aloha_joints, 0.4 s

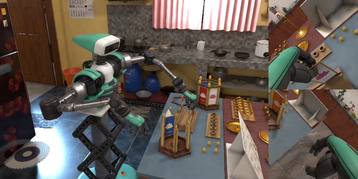R joints 101 104 -88 122 92 -62 3, 397 -400 331, 0 0 -100, 96 26 0, 34, tips 15 22 124, 24 71 125, 6 72 125, -10 40 66, -21 39 60. L joints 101 49 -119 89 63 -37 54, 610 232 184, 5 -2 -100, -99 10 -5, 0, tips 16 -42 124, 21 -58 125, 5 -56 123, -10 -40 66, -22 -39 59. Torso joints 316. Base. Camera 713 -1379 1031, -29 87 -40, 95 31 -2
[1.771, 0.850, -2.070, 1.552, 1.097, -0.647, 0.936, 0.00, 0.016, -0.042, 0.124, 0.021, -0.058, 0.125, 0.005, -0.056, 0.123, -0.010, -0.040, 0.066, -0.022, -0.039, 0.059, 1.762, 1.821, -1.537, 2.124, 1.599, -1.087, 0.046, 0.35, 0.015, 0.022, 0.124, 0.024, 0.071, 0.125, 0.006, 0.072, 0.125, -0.010, 0.040, 0.066, -0.021, 0.039, 0.060, 0.316, 0.000, 0.000, 0.000]

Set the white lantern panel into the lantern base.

[1.816, 0.871, -2.046, 1.579, 1.151, -0.697, 0.888, 0.00, 0.015, -0.052, 0.120, 0.021, -0.054, 0.124, 0.005, -0.052, 0.121, -0.010, -0.041, 0.066, -0.021, -0.039, 0.059, 1.762, 1.822, -1.536, 2.125, 1.600, -1.088, 0.045, 0.36, 0.015, 0.022, 0.124, 0.024, 0.071, 0.125, 0.006, 0.072, 0.125, -0.010, 0.040, 0.066, -0.021, 0.039, 0.059, 0.316, 0.000, 0.000, 0.000]
